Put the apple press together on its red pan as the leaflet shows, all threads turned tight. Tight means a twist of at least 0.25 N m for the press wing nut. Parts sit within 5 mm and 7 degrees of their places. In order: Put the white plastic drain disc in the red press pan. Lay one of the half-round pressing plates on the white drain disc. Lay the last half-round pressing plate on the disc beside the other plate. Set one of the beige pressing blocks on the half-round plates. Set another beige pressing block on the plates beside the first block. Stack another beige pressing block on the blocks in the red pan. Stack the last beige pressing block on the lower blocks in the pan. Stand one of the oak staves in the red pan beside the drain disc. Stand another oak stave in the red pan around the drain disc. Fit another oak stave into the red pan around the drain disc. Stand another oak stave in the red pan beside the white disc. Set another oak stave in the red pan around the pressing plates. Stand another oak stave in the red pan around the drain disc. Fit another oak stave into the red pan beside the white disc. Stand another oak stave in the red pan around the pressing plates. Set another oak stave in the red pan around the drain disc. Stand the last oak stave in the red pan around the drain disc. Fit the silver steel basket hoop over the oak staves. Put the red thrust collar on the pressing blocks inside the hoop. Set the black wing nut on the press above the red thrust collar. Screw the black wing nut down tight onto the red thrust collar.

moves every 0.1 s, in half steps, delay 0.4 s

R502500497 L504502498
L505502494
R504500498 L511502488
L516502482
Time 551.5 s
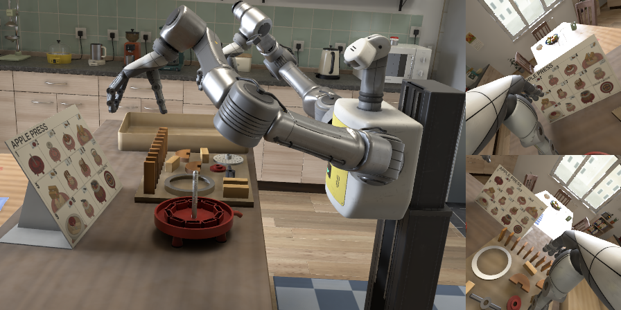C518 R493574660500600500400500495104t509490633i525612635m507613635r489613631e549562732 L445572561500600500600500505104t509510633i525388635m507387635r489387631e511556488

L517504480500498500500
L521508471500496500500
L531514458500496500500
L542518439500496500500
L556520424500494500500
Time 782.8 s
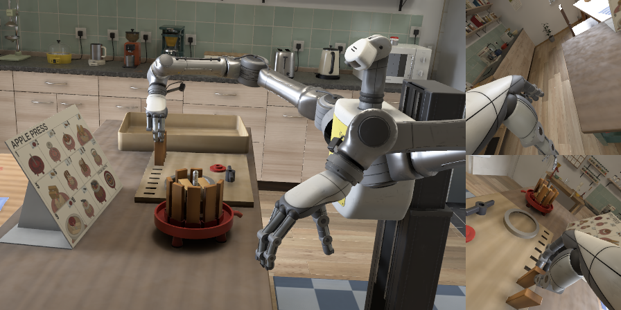C518 R442625677500600500503500400009t516537634i526563636m507563635r489543571e523569717 L532603443500600500592500538104t509510633i525388635m506387635r489387631e645552462

Rt503523492i498491497m500493496r500500497
Rt502522492i498490496m499491495r500500497
Rt502521492i498488495r500500497
Rt502520492m499490495r500500497
R502494497t502520492i498489496m500491496r500500497
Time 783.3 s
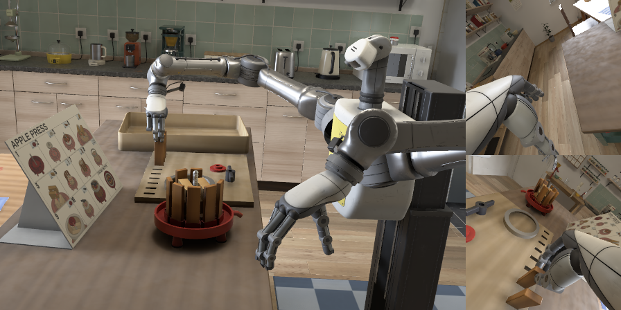C518 R442625677500600500503500400006t517539634i525562636m507562635r489543569e523569717 L532603443500600500592500538104t509510633i525388635m506387635r489387631e645552462

R502482497t502521492r500501497
R502466497t502521492r500501497
R504448498t502520493r500501497
R510440487t502520493
R517442470501504498500t502520493r500501498
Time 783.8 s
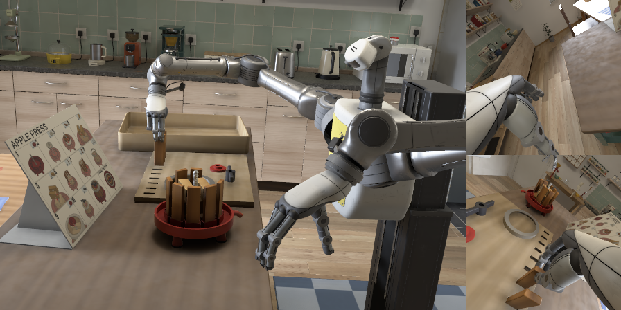C518 R442623677500600500503500400006t517540634i526561635m507562635r489544565e523568717 L532603443500600500592500538104t509510633i525388635m506387635r489387631e645552462

R526450447501508498500t502520492e514468498
R535456429500512500500t502520492r500502499e518468503
R542460417500514500500t502520492e522468504
R548464408499516502500t501520493e519470504
R550466402497516500500t501520493e516470499
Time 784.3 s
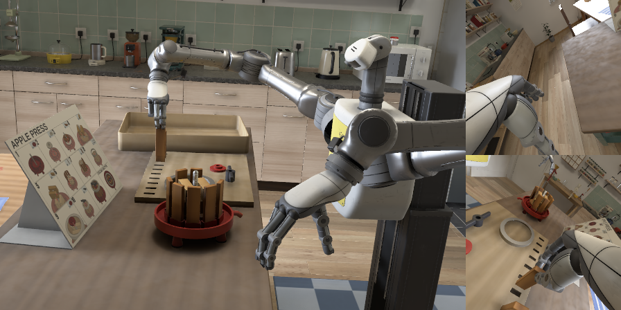C518 R445610672500600500500500400006t517540634i526561635m507562635r489545561e525562717 L532603443500600500592500538104t509510633i525388635m506387635r489387631e646552462

R550464402497516500500t501520493
R550464402498516499500t501520492
R548464401497518500500t501520492
R549466400497518500500t501520492m499490495
R550466402497516500500t501520492e496460475
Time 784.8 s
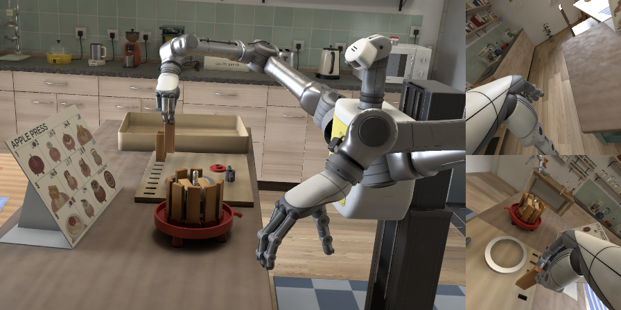C518 R456600649500600500487500401006t517540634i526561635m507562635r489547560e531554718 L532603443500600500592500538104t509510633i525388635m506387635r489387631e645552462

R550466402497516500500t501520493
R550464402499516502500t501520493
R550466402499516502500t501520493
R548464401497516500500t501520492e487454453
R549466400497516500500t501520492e488448446
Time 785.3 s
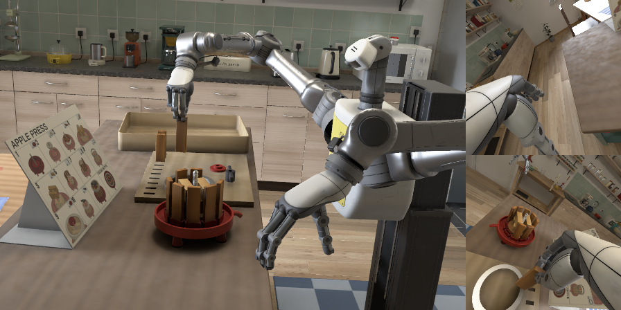C518 R468591624500600499472499404005t517540634i526561635m507562635r489547560e532545714 L532603443500600500592500538104t509510633i525388635m506387635r489387631e645552461

R551466401499516502500t501520492
R550466402499516502500t501520493
R549470404497516500500t501520493
R545484412497516500500t501520493e492452434
R540506423498514499500t501520492e494460438
